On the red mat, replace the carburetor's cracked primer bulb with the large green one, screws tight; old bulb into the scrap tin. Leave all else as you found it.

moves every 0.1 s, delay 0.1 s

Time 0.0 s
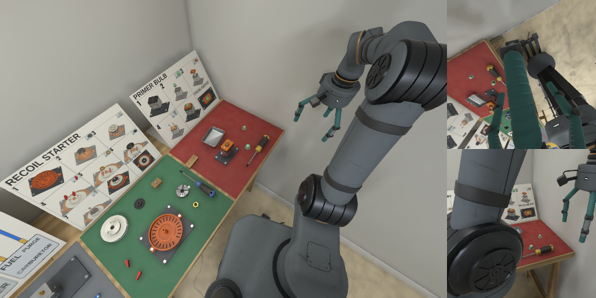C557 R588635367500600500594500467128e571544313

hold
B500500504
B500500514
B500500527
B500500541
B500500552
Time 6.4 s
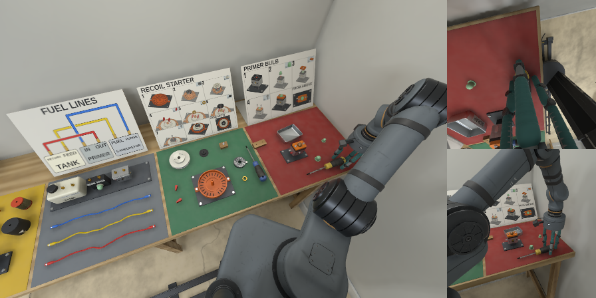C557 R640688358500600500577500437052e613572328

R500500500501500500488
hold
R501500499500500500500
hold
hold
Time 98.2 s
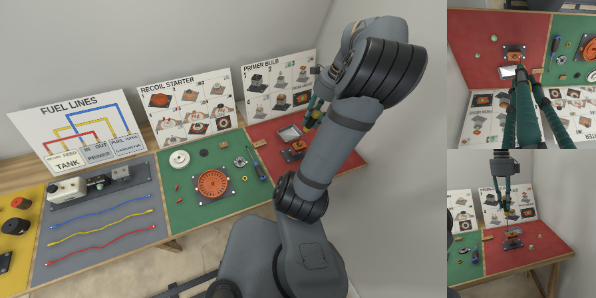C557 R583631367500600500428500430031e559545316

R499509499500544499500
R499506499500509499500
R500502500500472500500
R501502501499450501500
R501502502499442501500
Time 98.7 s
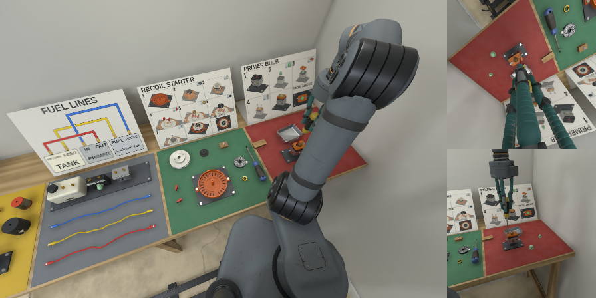C557 R583632368501600500423501436031e559545316

R500502502499439500500
R499502501500439500500
R500502501500439500500
R500502501500439501500
R500502501499438500500
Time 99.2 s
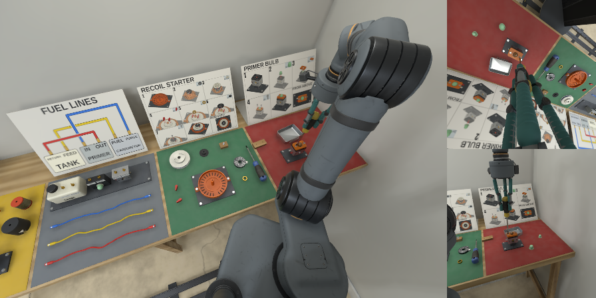C557 R583632368501600500523500403031e562544316

R499502501499438500500e503499500
R499502500500438500500
R499502500500439500500
R500502499500439500500
R500502500500439500500
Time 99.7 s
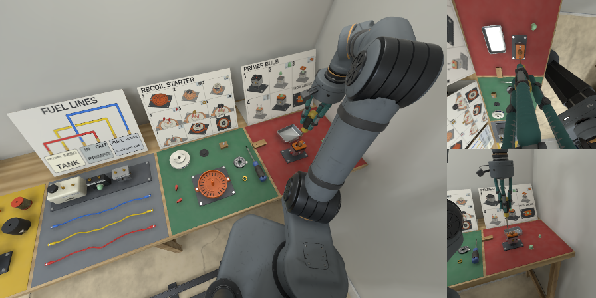C557 R581633368501600500599500490031e565544314

R500502499500439500500
R500502499500439500500
R500502499500438500500
R500502499500438500500
R501502499500439500500
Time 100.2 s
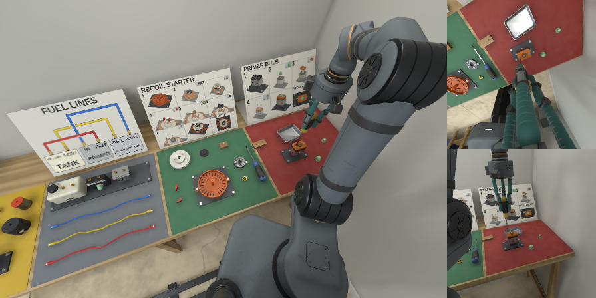C557 R581633368500600500562500579031e569543313

R501502499500440500500
R501502499500443500500
R501502500500451500500
R501502500500470500500
hold
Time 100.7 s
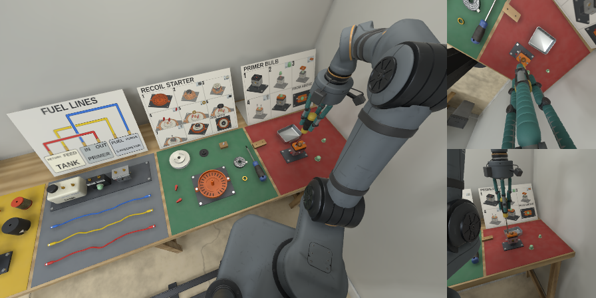C557 R581633367500600500470500595031e572543312

hold
hold
R501497500
R501492500
R500487500
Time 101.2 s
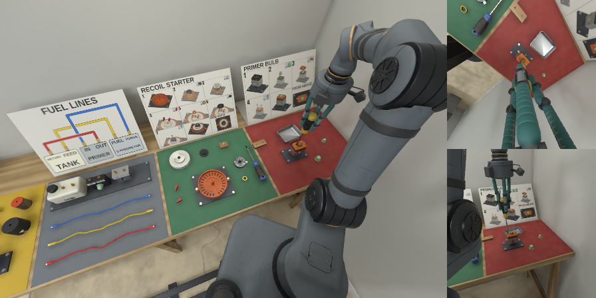C557 R581631367500600500466500594031e572543310

R500485499500500500500
R501490499500504501500
R503496497500510501500
R505500494500519500500
R506503491500528500500
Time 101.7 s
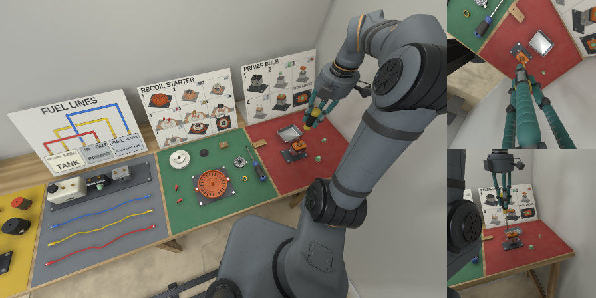C557 R582627366499600500477500597031e572542308

R508505488499536501500
R510505486499542501500
R511505486499544501500e496497493
R510506486499545501500
R509506485498545501500
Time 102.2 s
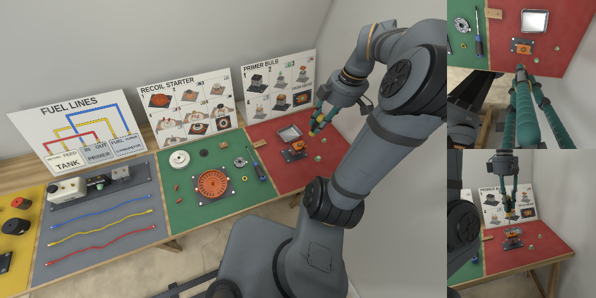C557 R587630359497600500547501588031e571541305

R511506485498545500500
R511506485498545500500
R510506485498546501500
R510505486498545501500
R511506486498545500500
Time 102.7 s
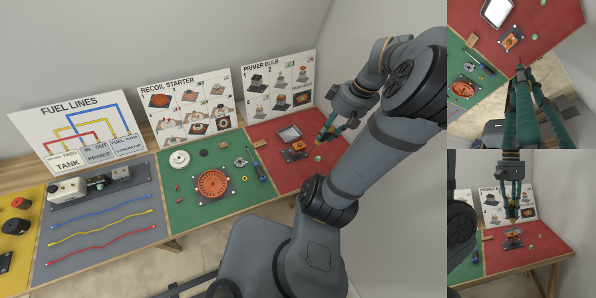C557 R593633351496600500598504522031e571540302

R510506486497544500500
R509506487497542501500
R508507489498535501500
R507510491498528500500
R505518493499520499500
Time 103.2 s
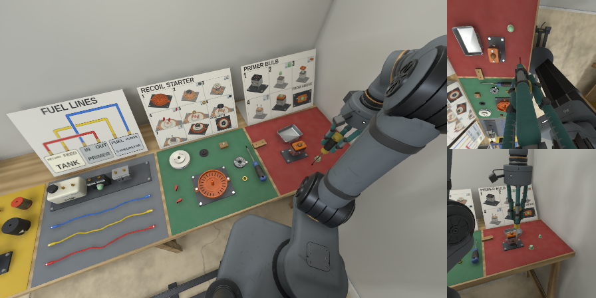C557 R598637345494600500586505450031e571541301

R502527496499512500500
R501531498500505500500
R501531500
R500523500
R499514499
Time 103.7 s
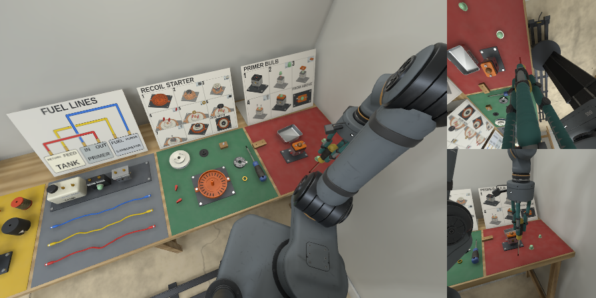C557 R599652343494600499577504437031e575543307

hold
R500501500500500500510
R501500500500500500506
R500500500
hold
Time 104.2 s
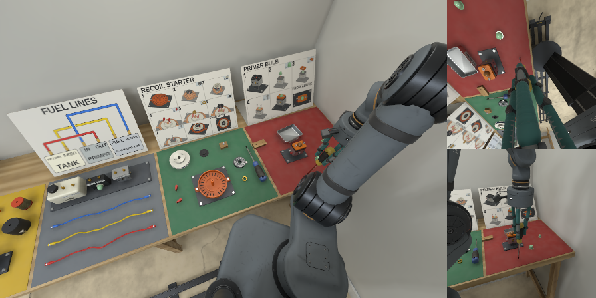C557 R599654343494600500577504437037e576543308

hold
hold
R500500500500500500497
hold
R499500500500500499500
R492498497501500494500
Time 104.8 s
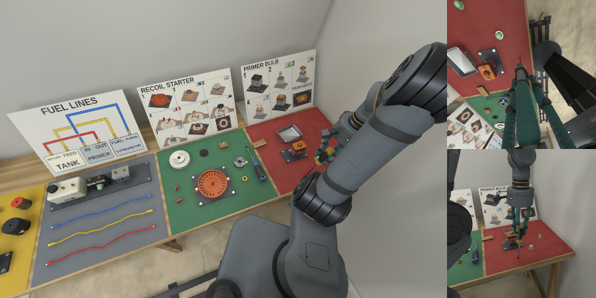C557 R599654343494600500577504437035e575543307

R485495494502500489500
R486490495502500490500
R494488498501500495500
R501489500501500496500
R503492501502500495500
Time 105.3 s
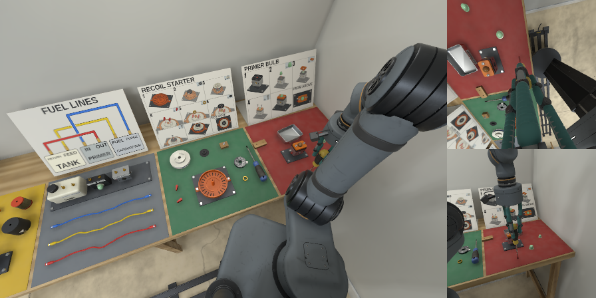C557 R595650341508600503577496437035e563540300

R499495501
hold
hold
hold
hold
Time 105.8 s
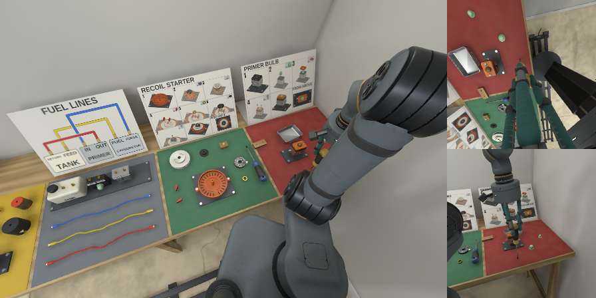C557 R594648342511599505577494437034e561540299

hold
R500500499
R500500499
hold
hold
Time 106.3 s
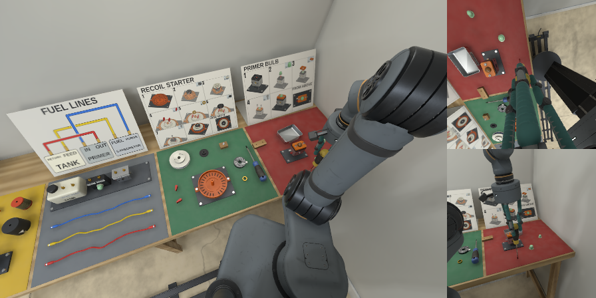C557 R594648341511599505577494437034e561539299

R511501504500500499500
R522501508500500498503
R526502510
R524503509500500500507
R526505510500500503500
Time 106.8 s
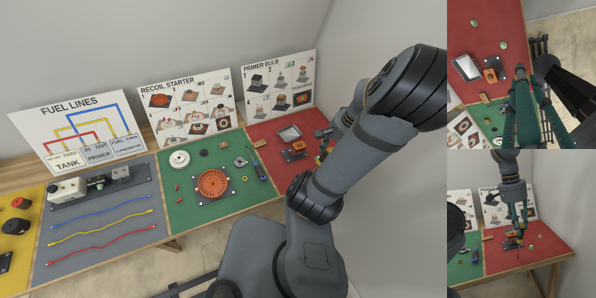C557 R603649344513599504577493437039e568541303

R529507511498500506500
R534512512497500508500
R536517514498500508500
R537524514499500505500
R536530513500500502493
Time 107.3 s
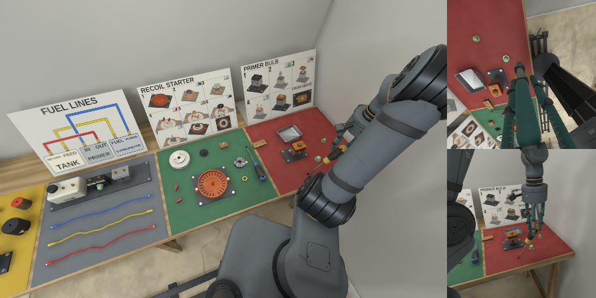C557 R620655351501600500577499437042e590550316

R533535512
R530538512
R524539510
R519540507
R513536505
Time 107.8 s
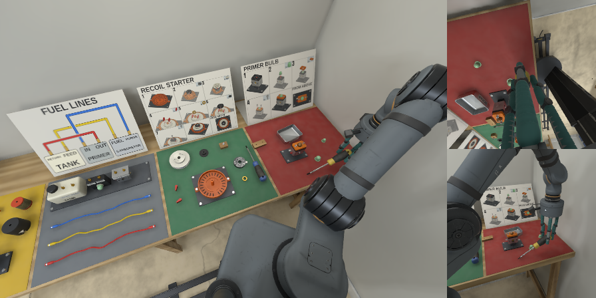C557 R636675357499600499578500437039e607566326

R508531504
R505523503
R502516501501500498510
R501508500501500499509
R500504500
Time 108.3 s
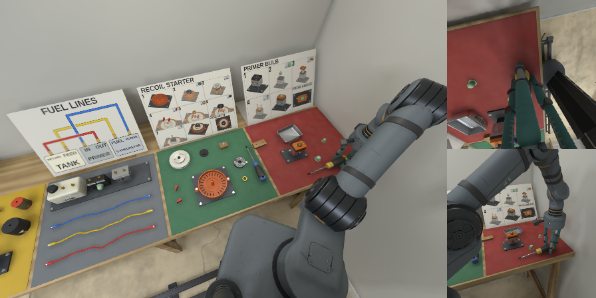C557 R640689358500600500578500437042e611573329

R501504501
R500505501
R499504500
hold
hold
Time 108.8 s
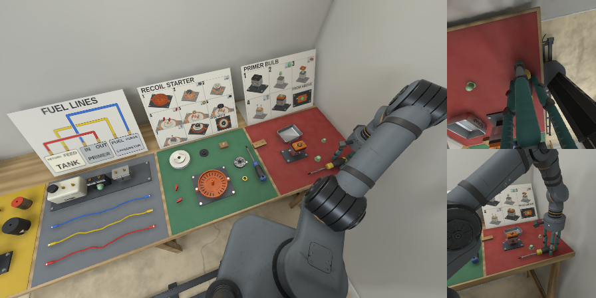C557 R640689359500600500578500437048e612574330

R499498500
R499491500
R500482500
R499476500
R499471500
